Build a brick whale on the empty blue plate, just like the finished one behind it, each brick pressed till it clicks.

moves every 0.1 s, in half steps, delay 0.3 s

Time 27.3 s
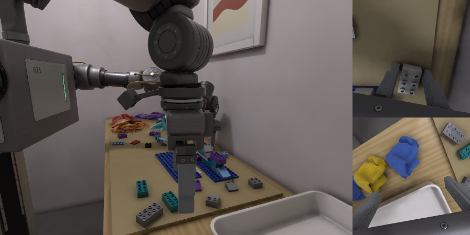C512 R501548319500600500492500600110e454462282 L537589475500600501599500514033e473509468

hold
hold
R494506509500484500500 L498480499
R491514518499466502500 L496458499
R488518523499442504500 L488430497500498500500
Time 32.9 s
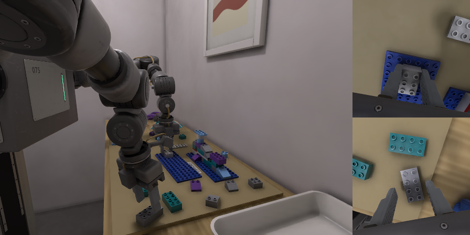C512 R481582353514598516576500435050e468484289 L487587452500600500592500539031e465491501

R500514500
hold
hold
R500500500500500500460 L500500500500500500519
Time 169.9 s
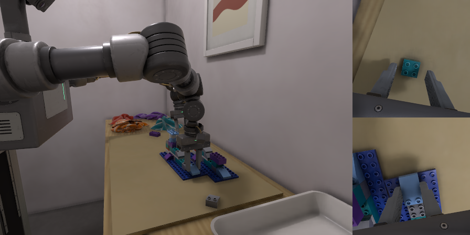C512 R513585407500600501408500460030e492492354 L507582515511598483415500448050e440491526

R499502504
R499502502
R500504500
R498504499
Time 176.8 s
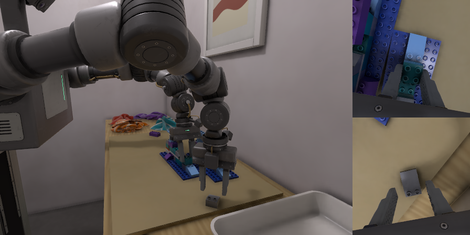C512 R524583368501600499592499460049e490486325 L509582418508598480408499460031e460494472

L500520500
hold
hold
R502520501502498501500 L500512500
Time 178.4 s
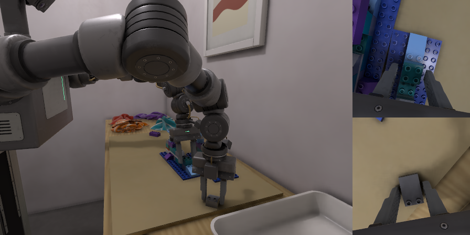C512 R524590369500600500592500461033e491490325 L509583418508598481408500460050e460494471

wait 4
R499480504 L500476500
R496462509 L499450502
R491448529500506500500 L496416509
R483450547499514502500 L491396516500496500500
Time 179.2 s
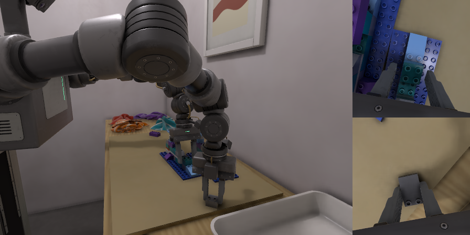C512 R524590368500600500592500461030e491490325 L509583418508598481408500460050e460494471

R479458563500536500500 L486390535500492500500
R477472566500560500500 L480404555500488500500
R477482566500576500500 L472434579500484500500
R477488566499584502500e506504550 L463464597500482500500
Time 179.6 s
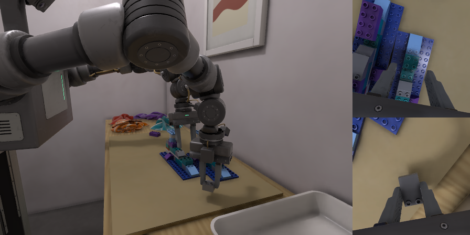C512 R522580375500600500589500454030e491485328 L508565420509598481409500458050e459484474

R477490566500586500500e503498551 L458494608499484502500
R479488567500586500500e501492552 L459508611499484502500e464496606
R477488566500586500500e500496554 L459516611501484503500
R477488566500588500500e496490557 L458516610502484501500
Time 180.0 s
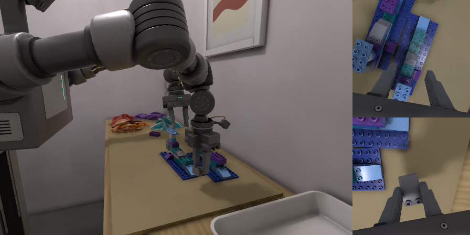C512 R517576389500600500552500415030e492485336 L501553437511598482414500448050e453474491

R476490566500588500500e495490556 L457516612502484501500
R477490568500586500500e491486559 L457516612500484500500
R477490568500586500500e491494559 L457516612500484500500
R477490566500586500500e489490560 L458516610500484500500
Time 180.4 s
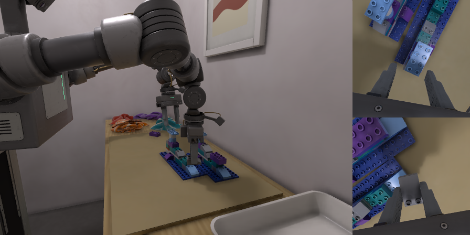C512 R513574402500600500494500400030e491484347 L493556459513598484421500439050e445474512

R478490565500586500500e488494558 L460514609500484500500
R477490566500582500500e483490562 L460514609500482500500
R476494566500568500500e482496560 L458516608501484503500
R477496566501552498500 L458516610501484503500
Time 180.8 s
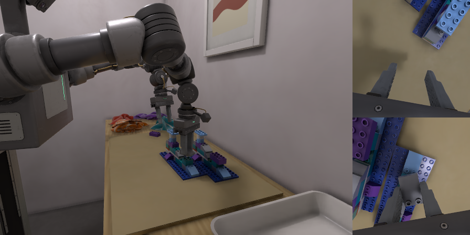C512 R508572416500600500438500422030e489482360 L484560482515598485429500430050e432477531

R478504565500532500500 L458516608500484500500
R480512559500516500500 L458518608500484500500
R485522542 L462530605502486501500
R491524522 L465546598502488501500
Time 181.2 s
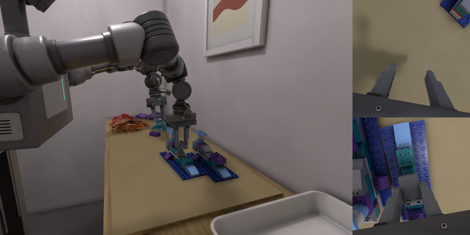C512 R503571430500600500410500456030e486481373 L475563505516598487437500422050e416481545

R498516506 L473562573500492500500e458532524
L481572548500494500500
L490560524
L497544507
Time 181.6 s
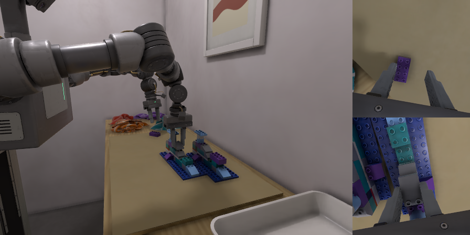C512 R500575437500600499408500460030e483485382 L467570525517598488445500417050e401487554

R500500500 L500522500
hold
hold
L500498500
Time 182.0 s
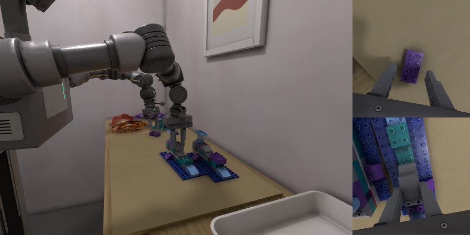C512 R500575437500600500408500460030e483486382 L465582530517598489446499416050e398493556

hold
R499500502
R499502504
R499502504
R499504502
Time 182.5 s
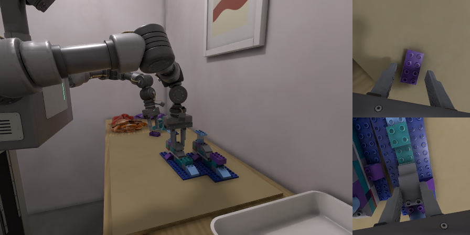C512 R500575437500600500408500460030e483486382 L465582530517598489446500416050e399493556

R499504502
R499504502
R501506503502500501500
R500514500
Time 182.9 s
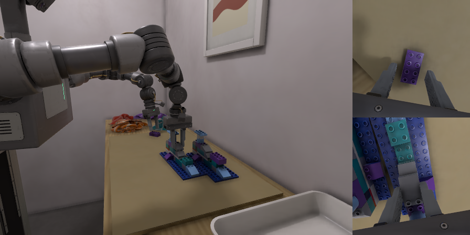C512 R500576438500600500408500460030e483486382 L465582530517598489446500416050e399493556

R500522500
R500530500
R500528500
hold
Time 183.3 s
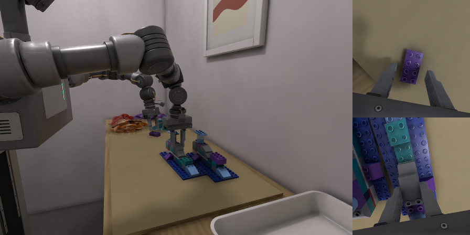C512 R500577438500600500408500460030e483487382 L465582530517598489446500416050e399493556

hold
hold
R500516500 L504520500500502500500
R500504500 L505536498
R500502500 L504540500
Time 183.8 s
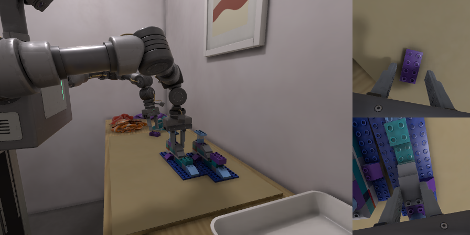C512 R500577438500600500408501460030e483488382 L465582530517598489446500416050e399493556

R500500500 L503528499
L500514500
L500506500
hold
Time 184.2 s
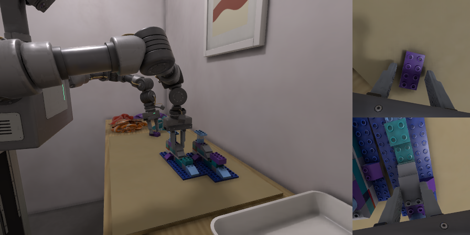C512 R500577438500600500408500460030e483488382 L465587530517598489446500416050e400496556

R500500500500500500519 L500500500500500500460
L500498500500500500460
L500500500500500500460
hold
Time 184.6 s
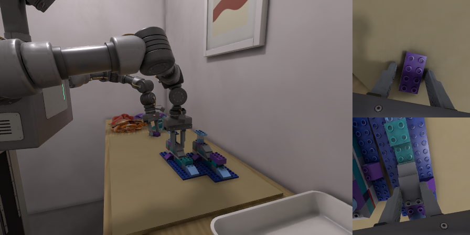C512 R500577438500600500408500460030e483488382 L465589530517598489446500416050e400497556

L498500499500500500466
hold
hold
hold
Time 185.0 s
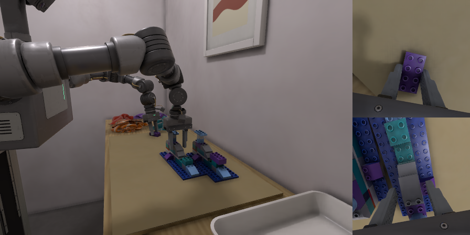C512 R500577438500600500408500460049e483488382 L465589530517598489446500416031e400497556

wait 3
L501500498
hold
L501500498
hold
hold
R497480497 L501480498
R490458492e498464488 L501454498
R467440469e501434461 L503422493500502500500
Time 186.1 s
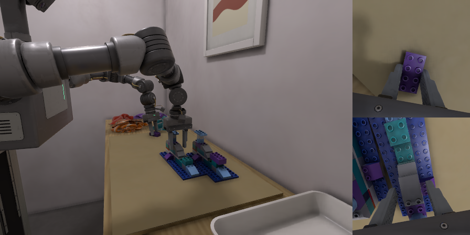C512 R500577438500600500408500460049e483488382 L465589529517598489446500416031e400497556

R440440446e507432436 L502400486502504501500
R422450427e513448421 L507392473502508501500
R416464419e513464419 L516398455500510500500
R416476419e508470426 L526420435500514500500
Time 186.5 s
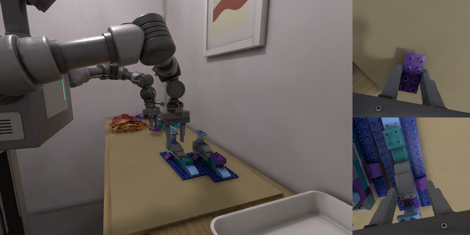C512 R496568434500600500408500460049e483481379 L466579529517598488445500417031e399493556

R414480420e498458436 L533440418500514500500
R411480421e493454443 L536466405499516502500
R412478419e491460447 L538484395499516502500
R420482425 L537496392500516500500
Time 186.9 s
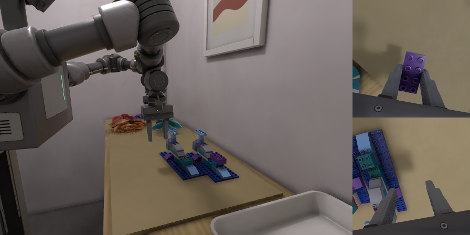C512 R479561418501600501408501460049e486472363 L470560519517598488438501421031e402483553

R429484435 L542498392500514500500
R450488454 L540498395498514499500e573488437
R466492471 L540498395498514499500e570488433
R482498486 L538498395499516497500e569490426
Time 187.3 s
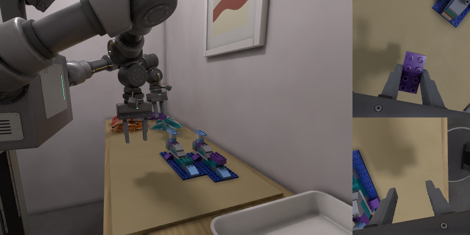C512 R462557403501600501408501460049e484464352 L478556497515598486430500428031e417477543

R493500495 L538498395500516500500e566492423
L541496394500516500500e563494418
L541496394500514500500e558496416
L538496395499514497500e553498411
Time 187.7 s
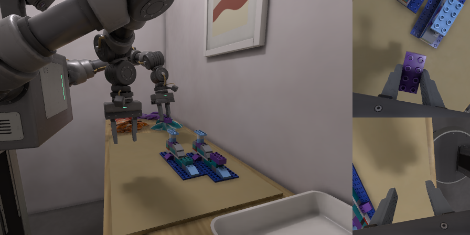C512 R456556397500600500408501460049e483461348 L486556476513598484423500436031e432475530

L538498395499514497500e548498407
L540496395500516500500
L540498395500516500500
L538504395500514500500
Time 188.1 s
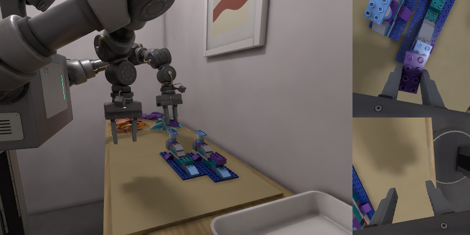C512 R457556397500600500408500460049e483461348 L495555454511598483417500445031e444474512

L538514397499514497500
L535538408499512497500
L530560421498510499500
L519578447500506500500
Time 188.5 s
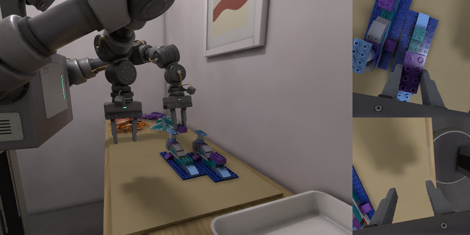C512 R457556397500600500408500460049e483461348 L503556432509598482411500454031e453474491

R500500500 L511578472
L504564491
L501542498
L499520502
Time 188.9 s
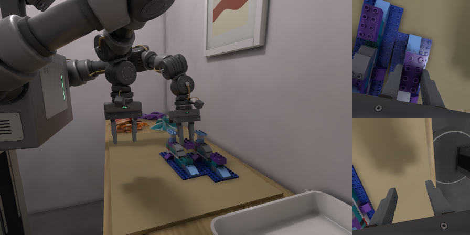C512 R457556397500600500408500460049e483461348 L509568418508598481409500460031e458483473

hold
hold
L500502500
L500504500
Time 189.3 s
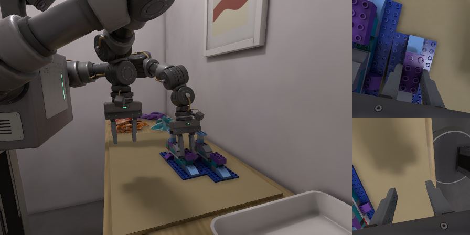C512 R456556397500600500408500460049e483461348 L509576418508598481409500460031e460489471

L500506500
L500506500
L501504503
L501502503
L501508503
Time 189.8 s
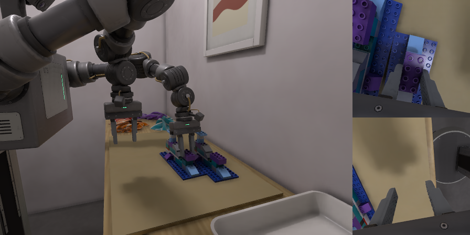C512 R456556397500600500408500460049e483461348 L509577417508598481409500459031e460490471

L500514500
L500522500
L501522498
L503520499
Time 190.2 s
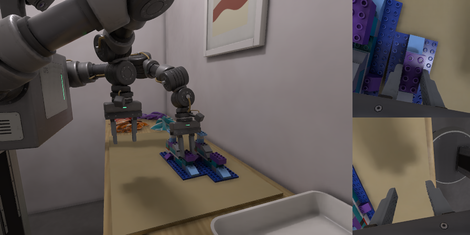C512 R456556397500600500408500460049e483461348 L509577418508598481409500460031e460490471

hold
hold
L502510501
L500502500
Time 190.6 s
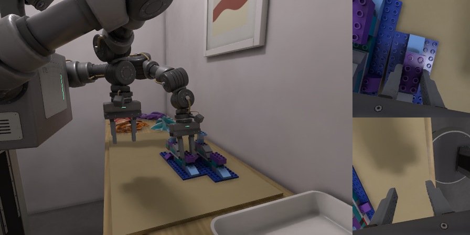C512 R456556397500600500408500460049e484461348 L509578418509598481409500459031e460491471

L500500500
L500500500500500500519
hold
hold
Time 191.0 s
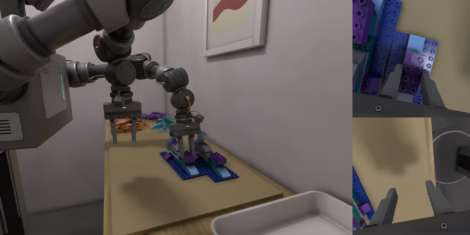C512 R456556397500600500408500460049e483461348 L509578418509598481409500459031e460491472

L500500500
hold
hold
L500480500
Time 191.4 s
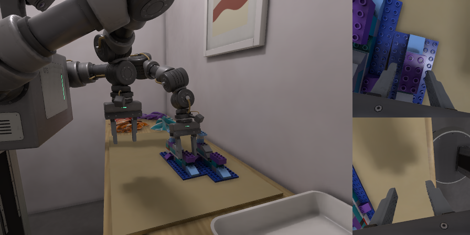C512 R456556397500600500408500460049e483461348 L509578418509598481409500459050e460491472

L501460503
L504434517502500501500
L510420534504500501500
L515420558507500503500
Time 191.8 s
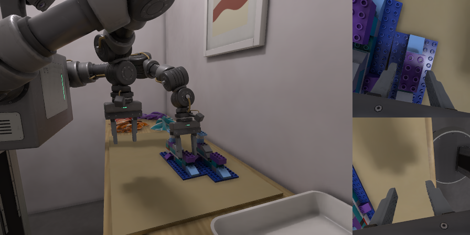C512 R457556397500600500408500460049e483461348 L509576418508598481409500460050e460490472

L522436578511500504500
L528456591515500506500
L530470596518500509500
L526480590518500509500
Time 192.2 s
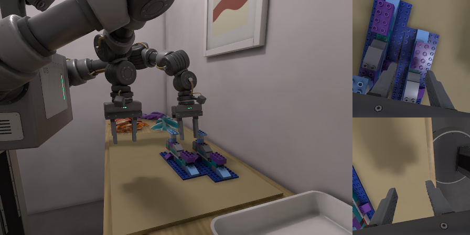C512 R456556397500600500408500460049e483461348 L511561426507599485409500459050e458480474

L522484574515500506500
L515490554512500503500
L508494533507500503500
L504496517504500501500
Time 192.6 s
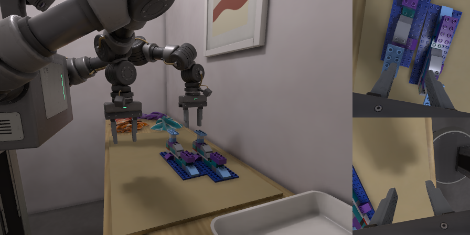C512 R456556397500600500408500460049e483461348 L517555445501600495409499459050e456475470

L502498505
hold
hold
hold
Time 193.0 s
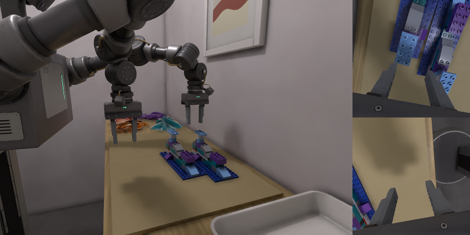C512 R456556397500600500408500460049e483461348 L518553451500600500409500459050e457476467

L487500512
L470500527
L450496549
L433494564
L424492571
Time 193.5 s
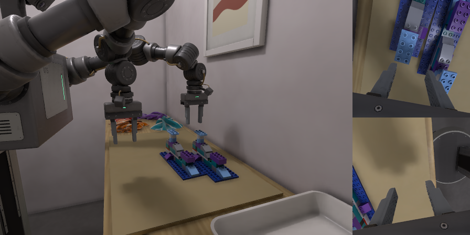C512 R457556397500600500408500460049e483461348 L517554453500600500409500460050e456475468

L421492572
L421494572
L422494570
L429494564
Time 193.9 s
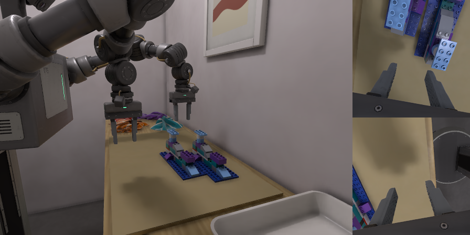C512 R456556397500600500408500460049e484461348 L503552465501600500409501459050e451469491

L442496552
L459498537
L473498524
L487500510
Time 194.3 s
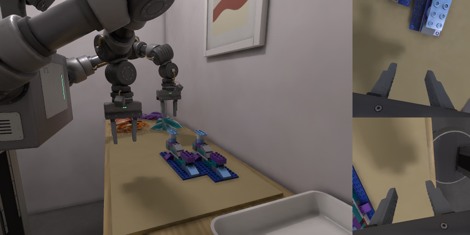C512 R456556397500600500408500460049e484461348 L488551479501600500409501459050e441465512

L497500503
hold
hold
hold
